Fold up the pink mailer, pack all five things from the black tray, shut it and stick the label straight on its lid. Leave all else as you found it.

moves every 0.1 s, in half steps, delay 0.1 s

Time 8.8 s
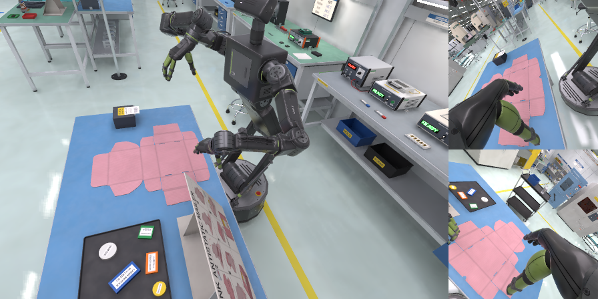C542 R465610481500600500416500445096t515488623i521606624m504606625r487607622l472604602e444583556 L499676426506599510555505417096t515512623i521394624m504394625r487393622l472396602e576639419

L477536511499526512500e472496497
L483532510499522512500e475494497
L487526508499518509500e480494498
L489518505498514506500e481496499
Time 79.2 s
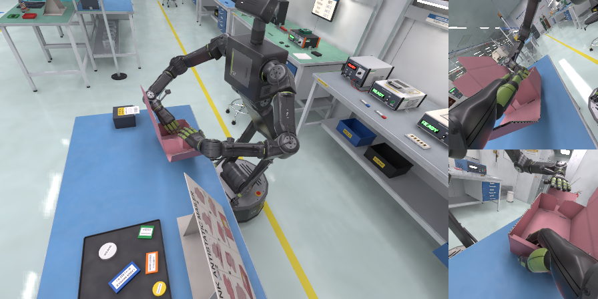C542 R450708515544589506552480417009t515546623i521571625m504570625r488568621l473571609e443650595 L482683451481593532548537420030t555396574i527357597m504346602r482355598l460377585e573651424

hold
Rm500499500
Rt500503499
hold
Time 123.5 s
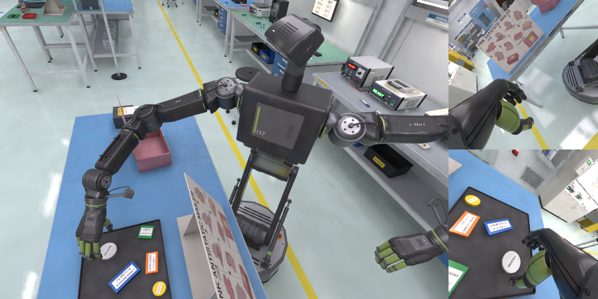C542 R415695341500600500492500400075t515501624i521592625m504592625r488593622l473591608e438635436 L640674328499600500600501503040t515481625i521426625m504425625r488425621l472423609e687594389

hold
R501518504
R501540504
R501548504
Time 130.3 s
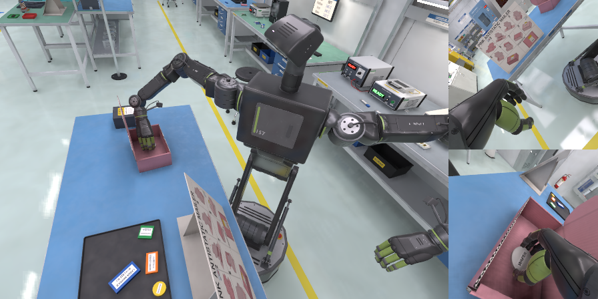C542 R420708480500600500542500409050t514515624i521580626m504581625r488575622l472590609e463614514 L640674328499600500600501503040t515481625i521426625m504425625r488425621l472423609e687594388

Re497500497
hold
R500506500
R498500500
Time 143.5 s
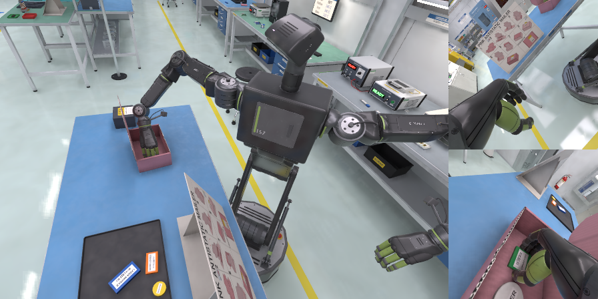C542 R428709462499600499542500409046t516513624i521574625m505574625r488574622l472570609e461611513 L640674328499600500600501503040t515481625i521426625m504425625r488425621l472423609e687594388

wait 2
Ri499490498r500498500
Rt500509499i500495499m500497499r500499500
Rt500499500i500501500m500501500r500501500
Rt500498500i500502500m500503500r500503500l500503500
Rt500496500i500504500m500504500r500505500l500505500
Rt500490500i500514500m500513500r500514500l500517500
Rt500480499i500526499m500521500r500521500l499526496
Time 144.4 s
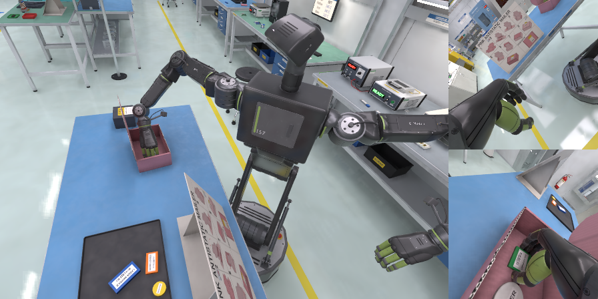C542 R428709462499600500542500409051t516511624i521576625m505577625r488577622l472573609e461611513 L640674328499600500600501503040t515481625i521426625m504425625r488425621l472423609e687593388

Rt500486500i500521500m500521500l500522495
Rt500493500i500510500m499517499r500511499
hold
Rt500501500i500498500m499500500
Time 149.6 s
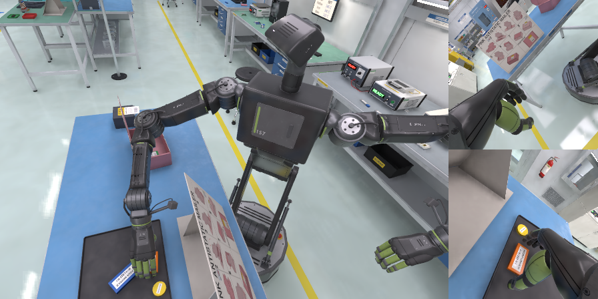C542 R455707333500600500521500402088t515495624i521598625m504598626r488599621l473598606e441638429 L640674328499600500600501503040t515481625i521426625m504425625r488425621l472423609e687593388

R500514502
hold
Rm500501500
hold
Rt500506500i500495500m500495500r500494500l500495502
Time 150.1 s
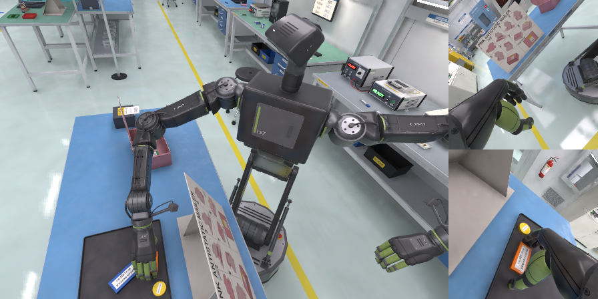C542 R455709333500600499521499402088t515495624i521598625m504598625r488599621l473598606e441639428 L640674328499600500600501503040t515481625i521426625m504425625r488425621l472423609e687593388

hold
Rt499506500i500495500m500494500r500494500l500495502
Rt499505500i500495500m500494500r500494500l499494501
Rt500505500i500495500m500494500r500495500l499495500
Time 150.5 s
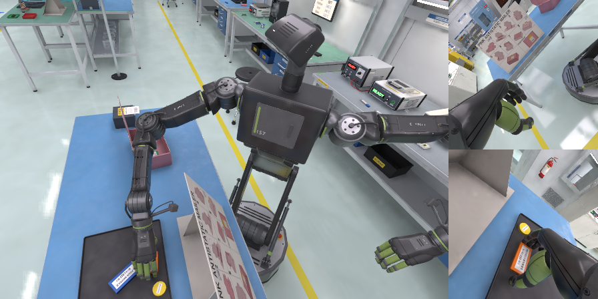C542 R456709333500600499521499402076t515502624i521592625m504594625r488592621l473589609e442639428 L640674328499600500600501503040t515481625i521426625m504425625r488425621l472423609e687593388

Rt500505500i500495500m500494501r500494500
Rt500505500i500495500m500495501r500495500l500500499
Rt500505500i500495500m500495500r500495500l500497500
Rt500501500i499500500m500495500r499500500l500495500
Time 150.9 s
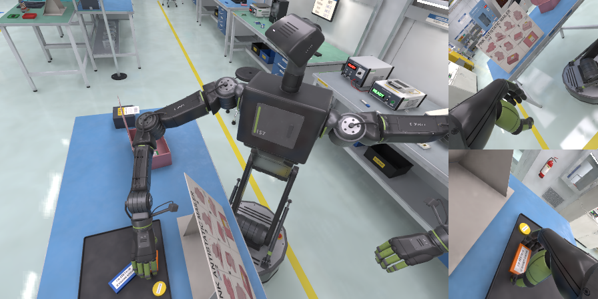C542 R456709332500600499521499402068t515505624i521587625m504590625r488586621l473585609e442639428 L640674328499600500600501503040t515481625i521426625m504425625r488425621l472423609e687593388

Ri500501500m500495500
Rm500495500r500501500l500496500
Rt500501500l500495500
Rt500508500i500497500m500499500r500499500l500505500
Rt500515500i500493500m500498500r500498500
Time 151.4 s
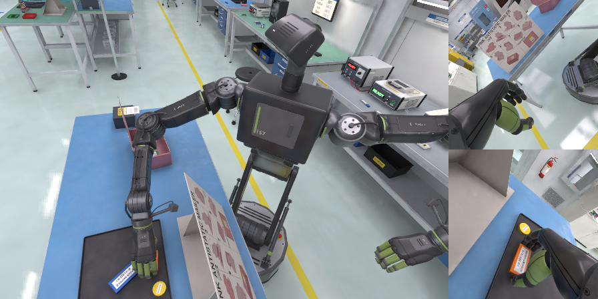C542 R456709333500600499521499402068t515504624i521588625m504587625r487587621l472577609e442639428 L640674328499600500600501503040t515481625i521426625m504425625r488425621l472423609e687593388

Rt501520499i500490500m500496500
Rm500495500r500497500
Rt500519499i499489500m500493500l500499500
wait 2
R493476502
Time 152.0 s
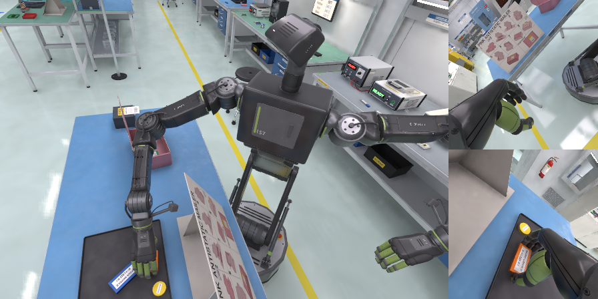C542 R456709333500600499521499402065t515507624i521587625m504588625r487586621l472583609e442638428 L640674328499600500600501503040t515481625i521426625m504425625r488425621l472423609e687593388

R487448501
R482416500
R480404507500498500500
R475408533500496500500
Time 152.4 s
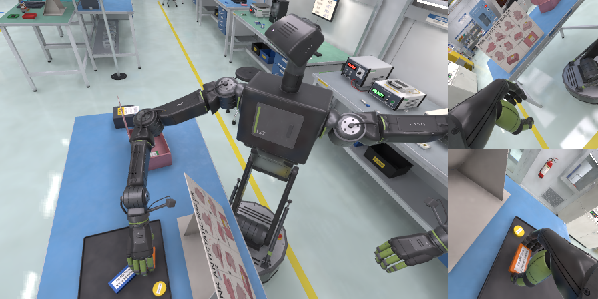C542 R453696333500600500521500402065t515507624i521587625m504587625r487586621l472583609e439632431 L640674328499600500600501503040t515481625i521426625m504425625r488425621l472423609e687593388

R475428562500492500500
R473454586500490500500
R477478601500488498500e484472591
R480490608500488498500
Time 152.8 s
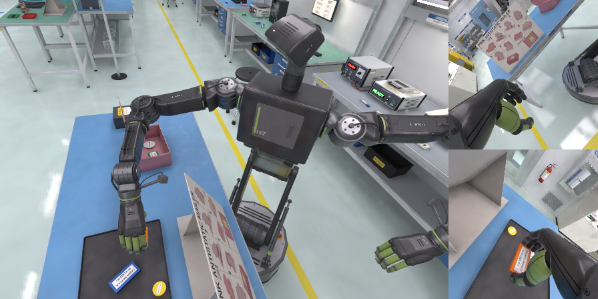C542 R447683347499600500527500404065t515507624i521587625m504587625r487586621l472583609e434626447 L640674328499600500600501503040t515481625i521426625m504425625r488425621l472423609e687594388

R484490607500488498500
R492494609502490499500
R496494610500492500500
R502496610500492500500
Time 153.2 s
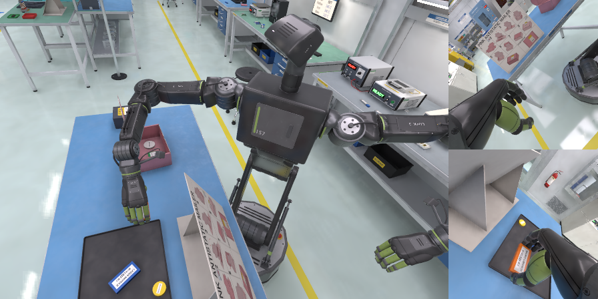C542 R444681370500600500535500406065t515507624i521587625m504587625r487586621l472583609e435619469 L640674328499600500600501503040t515481625i521426625m504425625r488425621l472423609e687594388

R506496609
R508496609502496499500
R510498610500496498500
R511498608
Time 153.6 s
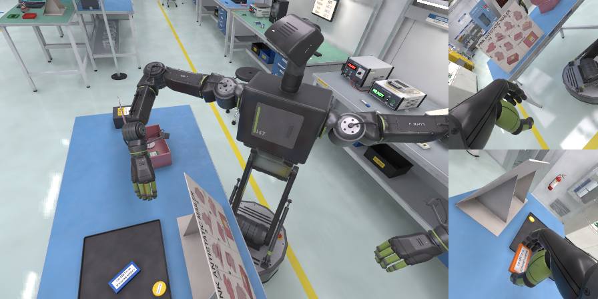C542 R446681394499600500538500408065t515507624i521587625m504587625r487586621l472583609e442609489 L640674328499600500600501503040t515481625i521426625m504425625r488425621l472423609e687594388

R511496608500498498500
R509498607502496499500e558458574
R505498604
R495498604500498500500
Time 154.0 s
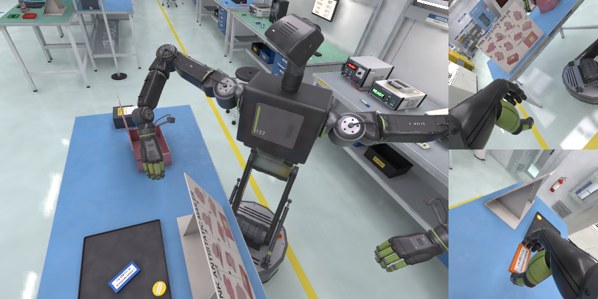C542 R448680417500600500540500409065t515507624i521587625m504587625r487586621l472583609e455599505 L640674328499600500600501503040t515481625i521426625m504425625r488425621l472423609e687594388

R483500605
R469502600500498498500
R461502593
R449502590
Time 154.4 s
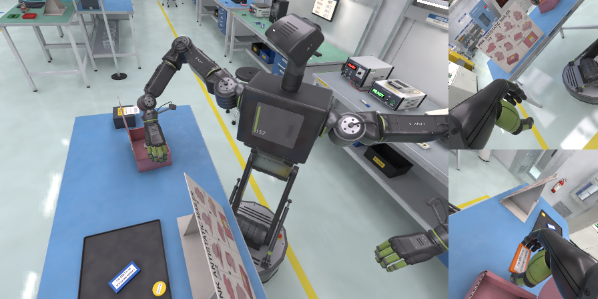C542 R443680440500600499541499409065t515507624i521587625m504587625r487586621l472583609e468597516 L640674328499600500600501503040t515481625i521426625m504425625r488425621l472423609e687594388

R443502589t499519499i500490500r501497500
R444502585
R445506583
R449524574
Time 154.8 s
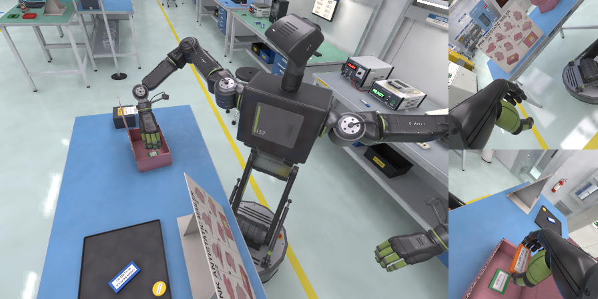C542 R432681460501600499542499409065t515507625i521587625m504587625r487586621l472583609e471599519 L640674328499600500600501503040t515481625i521426625m504425625r488425621l472423609e687594388

R459546560
R475568535
R491578510
R498576500
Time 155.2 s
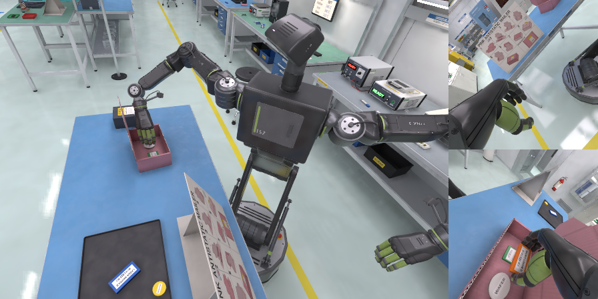C542 R425693471501600499542499409065t515507625i521587625m504587625r487586621l472583609e467606517 L640674328499600500600501503040t515481625i521426625m504425625r488425621l472423609e687594388

R499566498501500502500
R499548498
R500530498
R500514498
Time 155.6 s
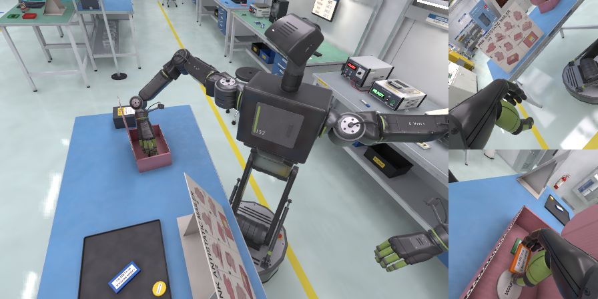C542 R424706471500600500542500409065t515507625i521587625m504587625r487586621l472583609e463611514 L640674328499600500600501503040t515481625i521426625m504425625r488425621l472423609e687594388

hold
hold
hold
Rt501514499i500493500m500495499r500498500
Rt500505500i500498500m500498500r500499500
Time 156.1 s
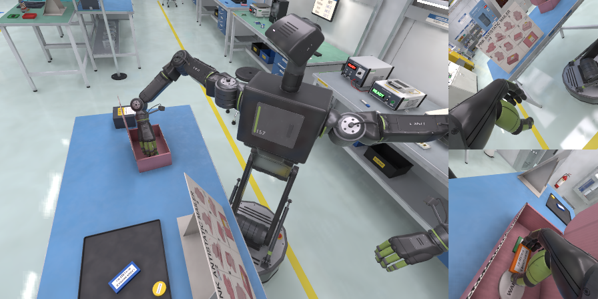C542 R424707471500600500542500409066t515506624i521587625m504587625r487586621l472583609e463611514 L640674328499600500600501503040t515481625i521426625m504425625r488425621l472423609e687594388

Rt500499500i500501500m500501500r500501500l500501500
Rt500497500i500503500m500503500r500504500l500503500
Rt500495500i500505500m500505500r500506500
Rt500486500i500517499m500516500r500514500l500515496
Rt501482498m500516500r500516500l500516494
R500500500t501481495m500513499
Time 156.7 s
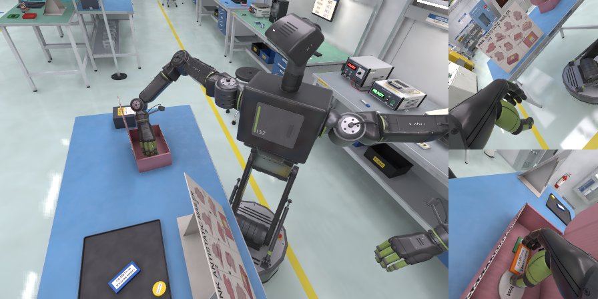C542 R424707471500600500542500409088t515496625i521600626m504597625r487597622l472594607e463611514 L640674328499600500600501503040t515481625i521426625m504425625r488425621l472423609e687594388

Rt500492497m501508499r500506500l500507496
Rt500499500
Rt500504502m500500501
Rm500498501
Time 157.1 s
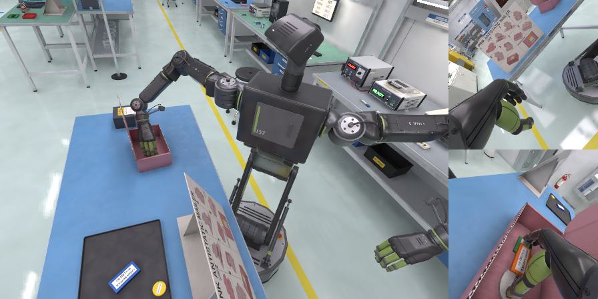C542 R424707471500600500542500409096t515485622i521605624m504608625r487606622l473601604e463612514 L640674328499600500600501503040t515481625i521426625m504425625r488425621l472423609e687594388

hold
Rt500501500
R500494498
R499472498
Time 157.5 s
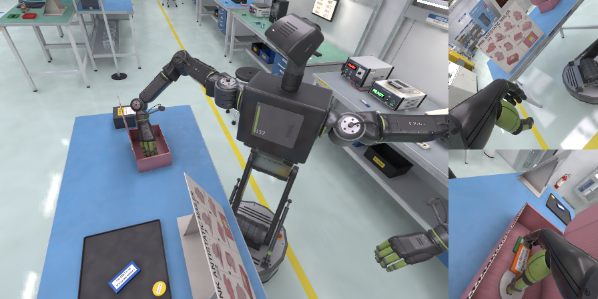C542 R424706471500600500542500409096t516488623i521605624m504606626r487606622l473602604e463611514 L640674328499600500600501503040t515481625i521426625m504425625r488425621l472423609e687594388

R499444498
R500418498e525462516
R503404495e527452515
R517412471e526458512
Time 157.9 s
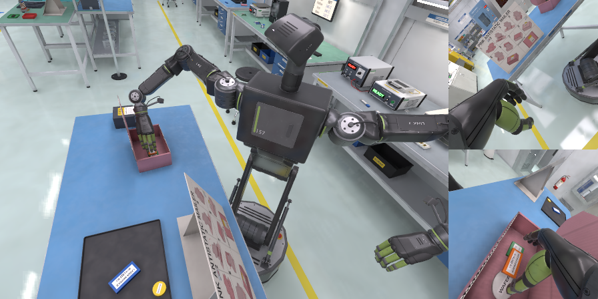C542 R424690471500600500542500409096t516488623i521605624m504606626r487606622l472602603e468603517 L640674328499600500600501503040t515481625i521426625m504425625r488425621l472423609e687593388

R535432443
R546462423
R555484411
R556494407
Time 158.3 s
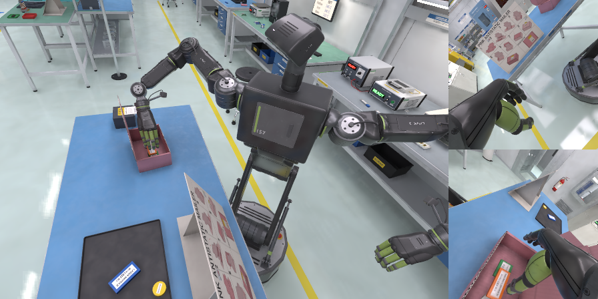C542 R434681456500600501542501409096t516488623i521605624m504606626r487606622l472602603e471598518 L640674328499600500600501503040t515481625i521426625m504425625r488425621l472423609e687593388

R556496405
R549496403498502500500
R542498397498504500500
R528500396500508500500
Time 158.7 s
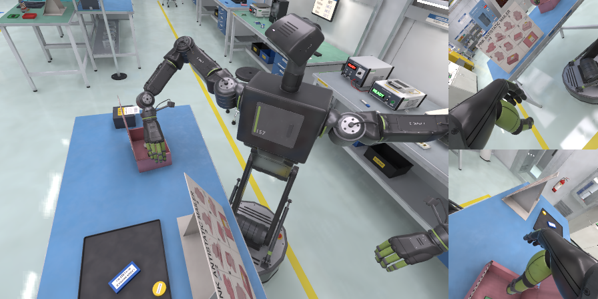C542 R445680434500600500540500409096t516488623i521605624m504606626r487606622l472602603e463596512 L640674328499600500600501503040t515481625i521426625m504425625r488425621l472423609e687593388

R514500392500510500500
R500500389500512500500
R487500392498516500500
R483502393498518500500
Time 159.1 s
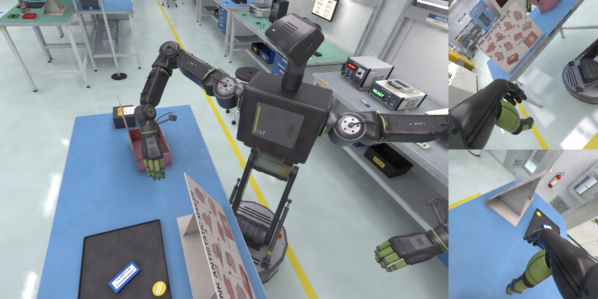C542 R446681410500600500532500405096t516488623i521605624m504606626r487606622l472603603e449601499 L640674328499600500600501503040t515481625i521426625m504425625r488425621l472423609e687593388

R483502393500518500500
R483502391500520500500
R483502393500522500500
R485502393500526502500
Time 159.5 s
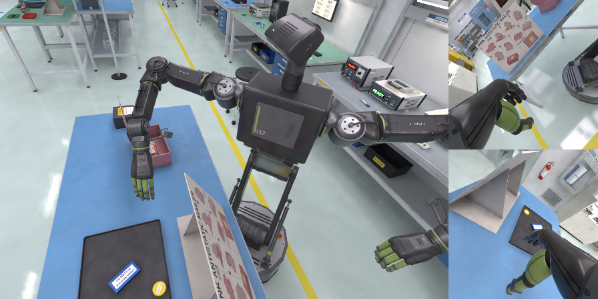C542 R443681387501600500517500402096t516488623i521605624m504606626r487606622l472603603e439613482 L640674328499600500600501503040t515481625i521426625m504425625r488425621l472423609e687593388

R485502393500530502500
R485502393500534502500
R486504396500538502500
R487504402500538502500e493532404
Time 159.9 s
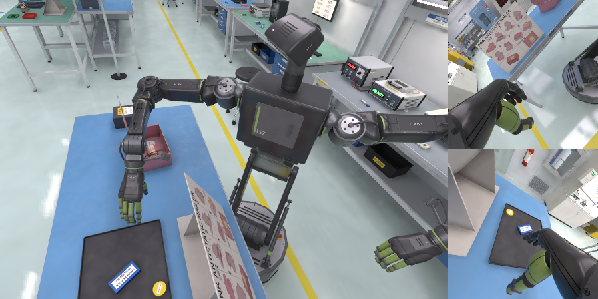C542 R440682363501600500493500400096t516488623i521605624m504606626r487606622l472603603e435625463 L640674328499600500600501503040t515481625i521426625m504425625r488425621l472423609e687593388

R488502404500538502500e499526403
R487502408500538502500
R489504411500538502500
R489504411501538502500
